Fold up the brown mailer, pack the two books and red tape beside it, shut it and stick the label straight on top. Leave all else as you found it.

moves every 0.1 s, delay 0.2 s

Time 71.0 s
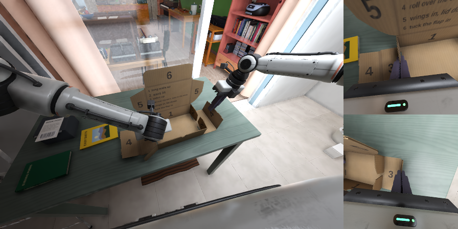C548 R554615359473596507591523533002e614531295 L477625333482583552595500532002e425529291 E488549

R499502499 L499510499
R500501500 L498510499
R501500500
R502499500
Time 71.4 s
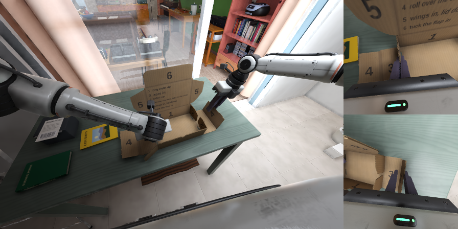C548 R553615359472596507591524533022e614531296 L477625333483583553595500531002e425529291 E488549

R505488500500500498500 L498510499499500501500
R510473500501500495500e503486495
R518471505502499494500e503486495
R527481512501499493478e501491497
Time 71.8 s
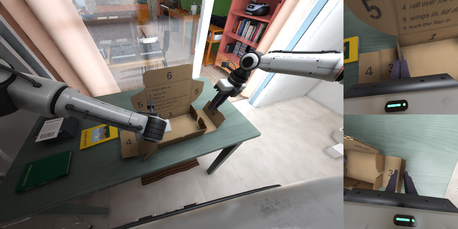C548 R555611359474596507592522534022e615530295 L477625333483583553595500531002e425529291 E488549

R532497516501500493500e499497500
R532509517501500494500e498501502
R523510512501500496500
R509506506
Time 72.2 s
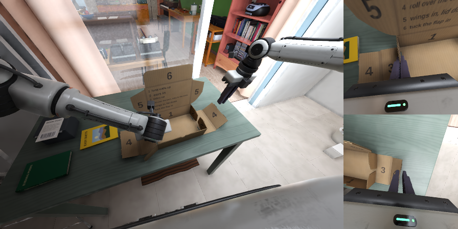C548 R569606364485598509593511535000e615526294 L477625333483583553595500531002e425529291 E488549

R501502502500500499500
hold
hold
R497520500500500502500
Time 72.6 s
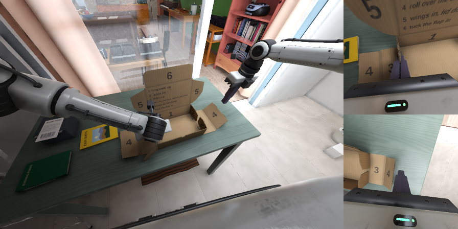C548 R571607365486599509593510535000e615527294 L477625333483583553595500531002e425529291 E488549

R494537499499500504500
R492536498498500505500
R489521498498499505500
R485503495498499506500
